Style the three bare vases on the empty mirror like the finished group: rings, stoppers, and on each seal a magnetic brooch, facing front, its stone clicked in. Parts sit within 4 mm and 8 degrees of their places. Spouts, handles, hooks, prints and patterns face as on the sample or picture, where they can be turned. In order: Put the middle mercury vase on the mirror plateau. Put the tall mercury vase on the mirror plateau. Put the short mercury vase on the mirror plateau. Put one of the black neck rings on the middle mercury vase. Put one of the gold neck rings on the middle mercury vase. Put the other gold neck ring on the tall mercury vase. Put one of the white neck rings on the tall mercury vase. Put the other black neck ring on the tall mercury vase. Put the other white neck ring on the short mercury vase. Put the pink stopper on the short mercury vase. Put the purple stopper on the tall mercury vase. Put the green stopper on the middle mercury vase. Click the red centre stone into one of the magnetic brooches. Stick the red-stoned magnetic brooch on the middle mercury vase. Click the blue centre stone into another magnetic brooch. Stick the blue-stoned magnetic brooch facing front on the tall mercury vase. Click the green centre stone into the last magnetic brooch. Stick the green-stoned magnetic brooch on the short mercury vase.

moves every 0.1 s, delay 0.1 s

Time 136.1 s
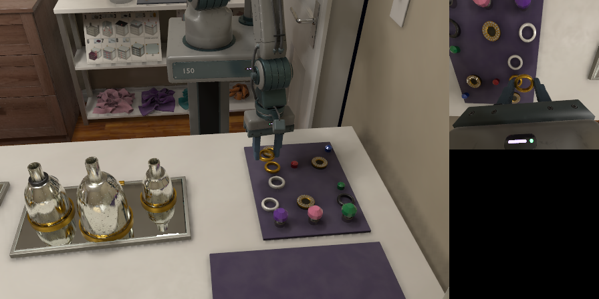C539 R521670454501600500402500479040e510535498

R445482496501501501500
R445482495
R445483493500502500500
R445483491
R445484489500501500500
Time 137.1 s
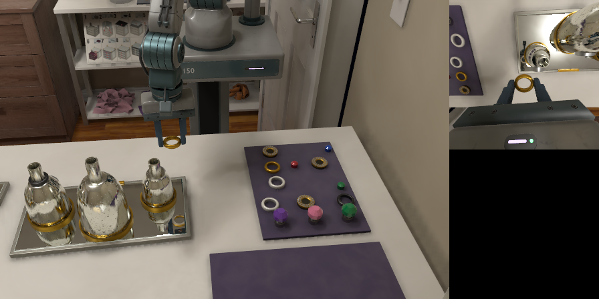C539 R464654443501600501401501483040e478530502

R447489481
R447489479500501500500
R447490478
R448490476500502501500
R449491475
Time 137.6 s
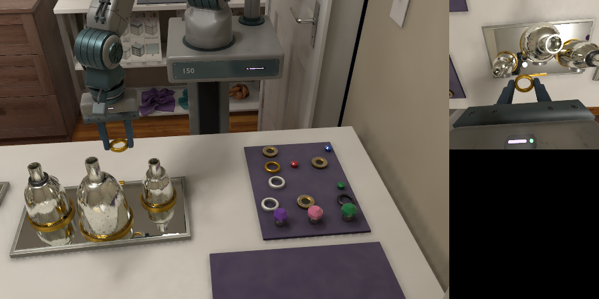C539 R437648433500600501401501485040e465537497

R451492474
R455494475499501500500
R462495477
R472497482
R482498488
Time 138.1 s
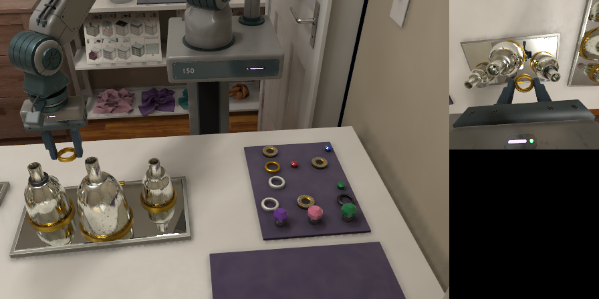C539 R415645421500600501401500487040e454549491

R491499494
hold
hold
hold
hold
R493500501
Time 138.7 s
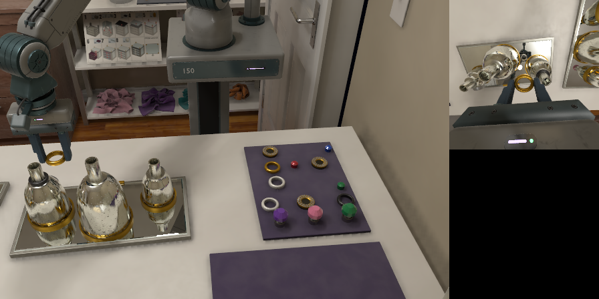C539 R413645419500600500401500487040e453551490

R485500502
R474501504
R468502505
R472508505
R482515503
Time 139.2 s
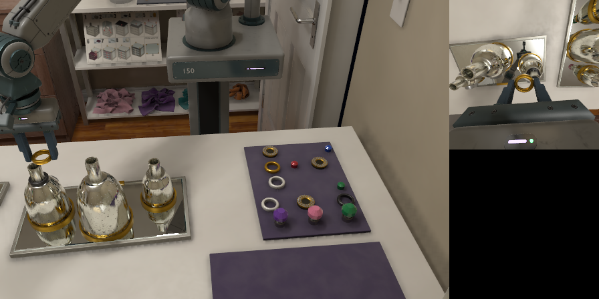C539 R402646421500600500401500487040e446556490

R492518501
R497518500
R500519501
R501520501
R501517500
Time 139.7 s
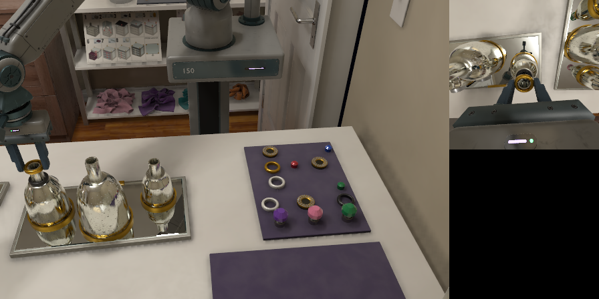C539 R399655422500600500401500487040e444561488

R500512500
R500506500
hold
hold
R500501500501501500512
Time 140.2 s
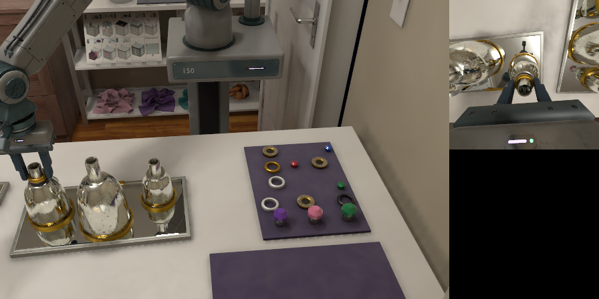C539 R399660421500600500401500487040e443563488

hold
R500500500500500500500
hold
hold
hold
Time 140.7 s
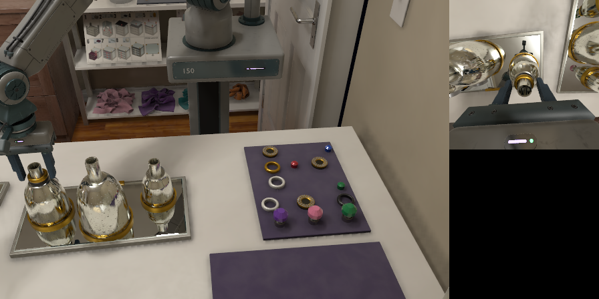C539 R399660422500600501401500487052e443563488

R500490500
R502479501
R509470505
R520469510
R534478515
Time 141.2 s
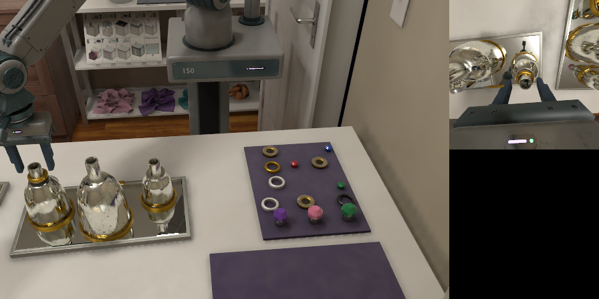C539 R401651423500600501401500487052e447554491

R545491520
R551502522
R552504522
R552506521
R552508520500501500500
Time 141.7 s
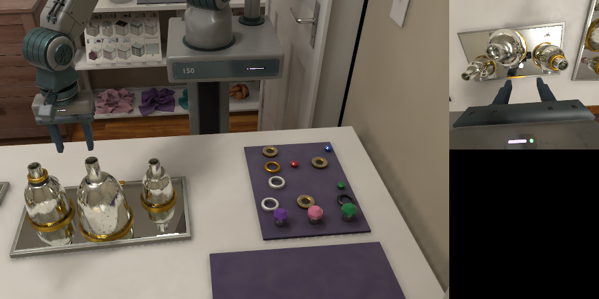C539 R422648432500600500401500487052e458540497

R552510520
R552510520501501499500
R551510519
R551512518
R552513517
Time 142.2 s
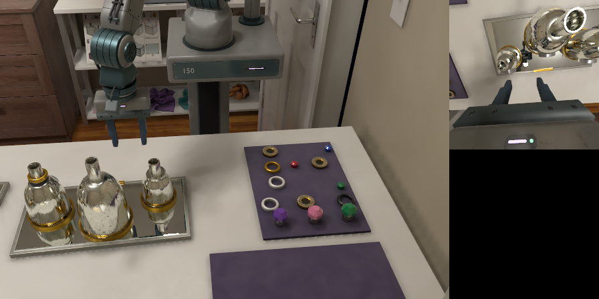C539 R452653443500600501401500488052e473531501

R552513517
R552513516500501500500
R551514516e530498498
R552516515
R552516514
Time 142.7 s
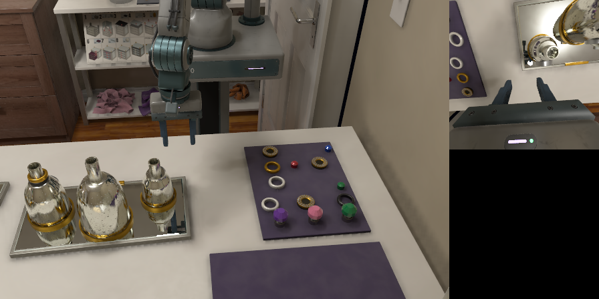C539 R479660452500600501401500489052e488529501

R551517513
R551517512
R552518511
R552519511500501499500
R551520510
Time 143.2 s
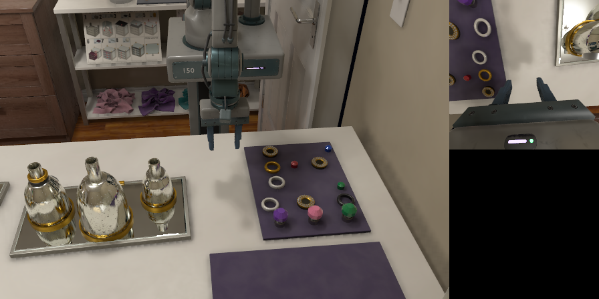C539 R506669458500600501401500489052e504533498

R550520508500501500500
R546519506
R539517504
R528513503500501499500
R518508501
